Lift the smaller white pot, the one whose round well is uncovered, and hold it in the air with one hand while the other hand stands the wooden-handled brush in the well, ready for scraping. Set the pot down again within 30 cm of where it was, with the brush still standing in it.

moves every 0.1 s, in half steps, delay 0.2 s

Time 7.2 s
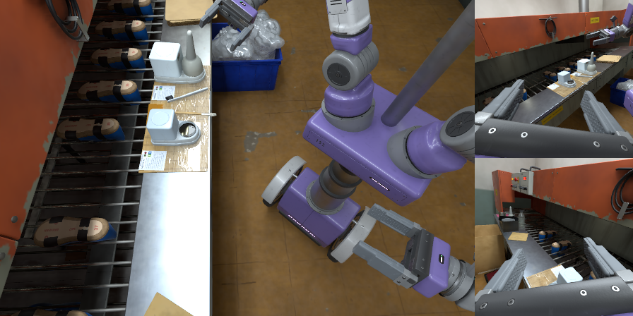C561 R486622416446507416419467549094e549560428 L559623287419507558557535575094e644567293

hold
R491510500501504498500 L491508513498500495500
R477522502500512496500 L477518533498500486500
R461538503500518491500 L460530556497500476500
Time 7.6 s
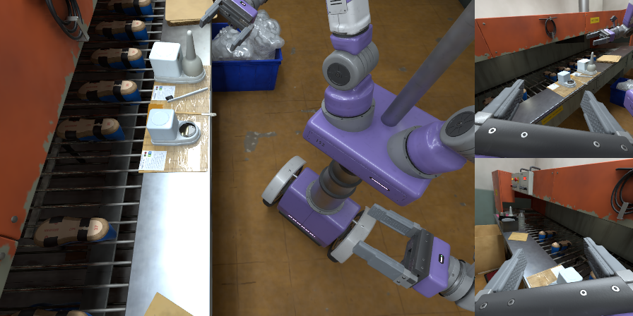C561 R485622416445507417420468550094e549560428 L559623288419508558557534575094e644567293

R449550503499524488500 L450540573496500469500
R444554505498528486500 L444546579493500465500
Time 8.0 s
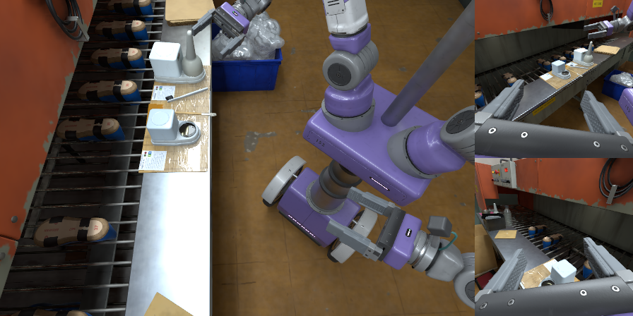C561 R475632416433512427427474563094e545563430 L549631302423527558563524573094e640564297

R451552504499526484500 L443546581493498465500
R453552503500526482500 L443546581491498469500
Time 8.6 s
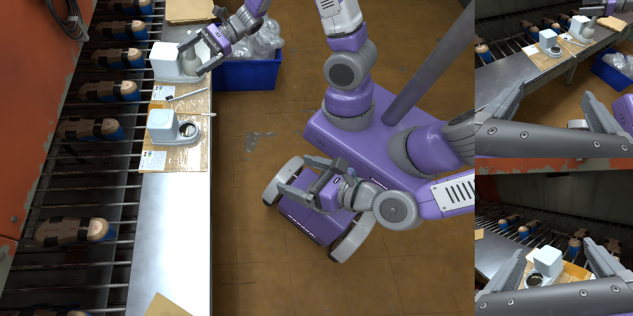C561 R460649418418525448444488582094e538567432 L530646328438557553568505573094e623563303

R466546505500522478500 L442544576490492479500
R469544504501520476500 L438544574493490483500
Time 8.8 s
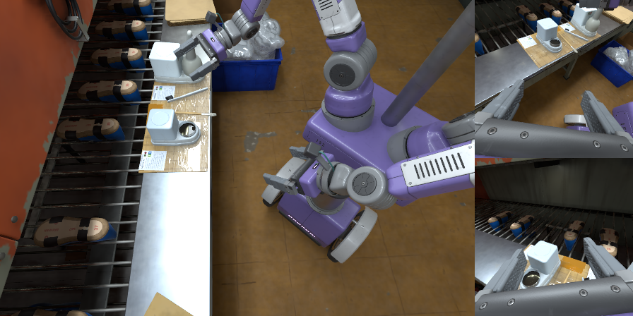C561 R456654418417532454450492586094e536568431 L524651336443565550567502575094e614564307

R470544503499520475500 L436542573493488487500
R473542504501518476500 L436542573493488492500
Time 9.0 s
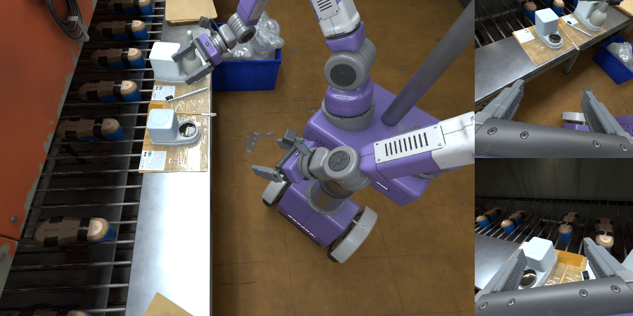C561 R453659418417539461456496590094e535569431 L517656344445570546564499577094e605565312

R476540503502518474460 L434542572494486495500
R478540504502518474460 L433540571496482500500
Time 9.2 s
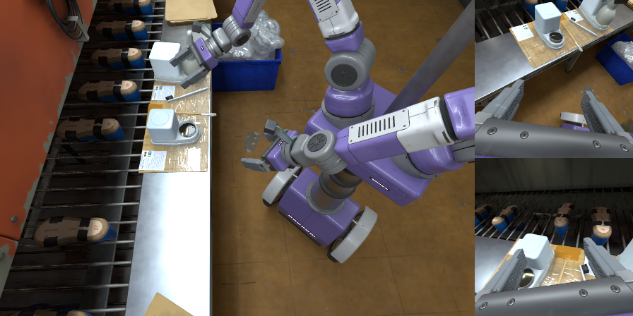C561 R450663419418547466462500593094e533570430 L510660352446573542561499580094e597568319

R479538503502518474460 L429540569497480505500
R482536504504516475500 L430540568499478511500
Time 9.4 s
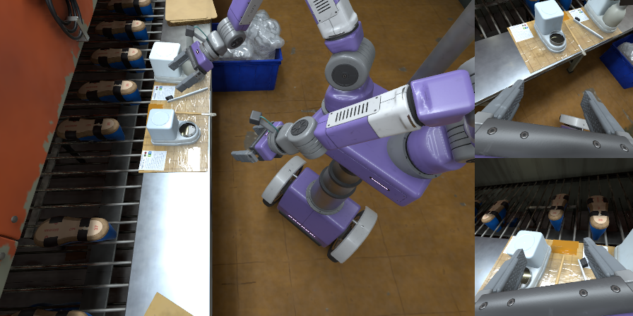C561 R447668419421555472468503595094e531571429 L503665360444574537556501583094e590571325

R483534503504514475500 L431538561501478516500e436588463
R486532502504514475460 L430532554503476520500e437600466
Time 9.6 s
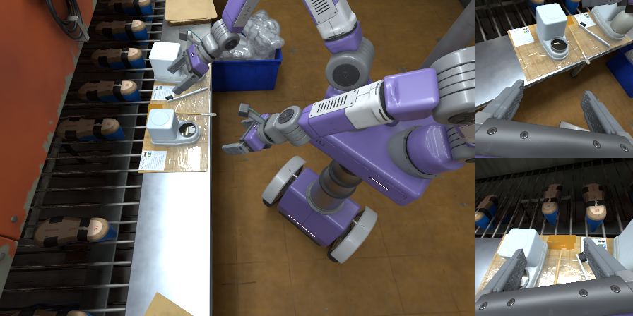C561 R445672420425562477475505597081e529572428 L495670368439573532549503587094e583578325

R486532502505514473463 L430526554505474525500
R487534504505514473500 L435524550507472526500
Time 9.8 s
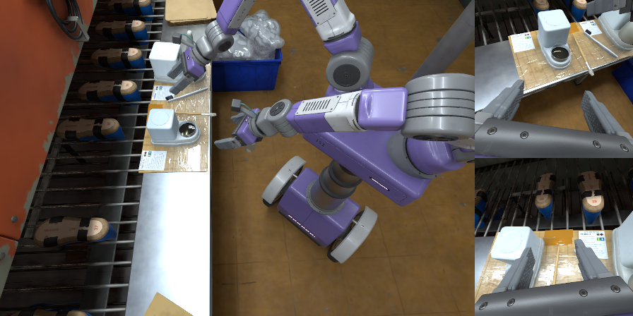C561 R443675420430569482480506598054e528573428 L488674374432568527541505591094e576588323

R487534504505514473500 L438522543509472527500
R489532504505514471500 L443520538510474530500
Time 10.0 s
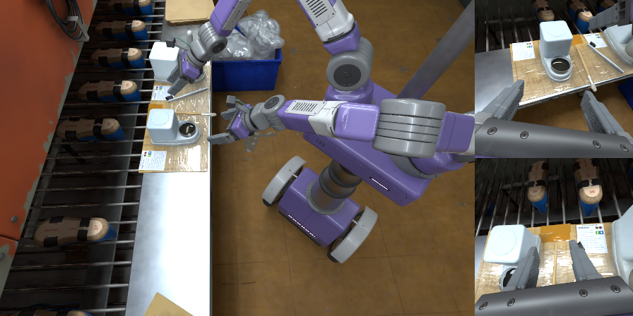C561 R442679420437576486486506599036e526575428 L481676379424561521531507595094e570599323

R490530506507514472500e479532519 L447518534510476530500
R493528505506514474500e476528503 L452516529511476528500
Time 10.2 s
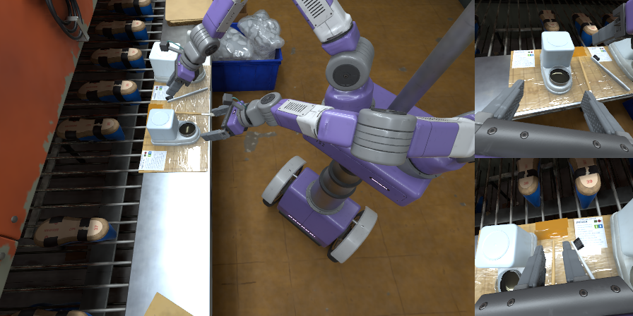C561 R441682420444583491491505599030e524579431 L475679384416553515521506597094e566609326

R494526499505512478500e476526499 L457514523510478525500
R496520503505510482500e480524499 L467512517508484520500
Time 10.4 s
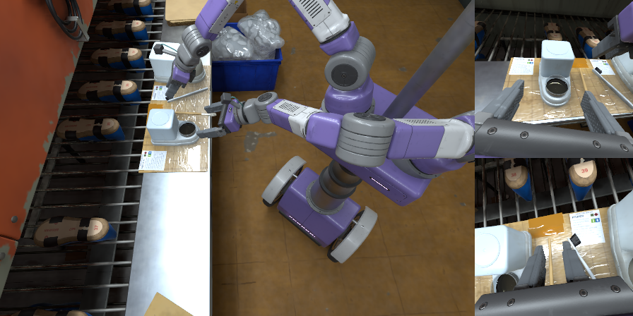C561 R440685421452588496497503600030e521582432 L470681387411544509512504599094e563617331

R496516503505508485500e484520496 L476508512505488516500
R497510501503504490500 L485504508505492512500
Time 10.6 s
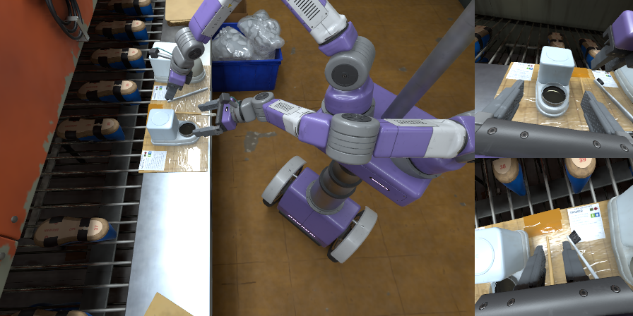C561 R439688421458591499501502600030e519584432 L466682389407537505506502600094e562623336

R498504499502502496500
L498500499
